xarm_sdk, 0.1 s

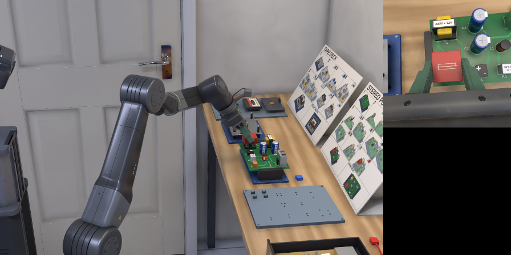R 580 501 885, 57 0 -82, 0 -100 0, 43. Base. Camera 201 -1219 1728, 9 90 -42, 99 -11 -1
arm.set_servo_cartesian([580.3, 501.4, 884.6, -179.8, -34.5, -0.3])
arm.set_gripper_position(333)
base.move(0.0, 0.0, 0.0)

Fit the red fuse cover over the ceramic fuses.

arm.set_servo_cartesian([580.9, 501.2, 880.4, -179.8, -34.5, -0.4])
arm.set_gripper_position(257)
base.move(0.1, 0.0, 0.0)
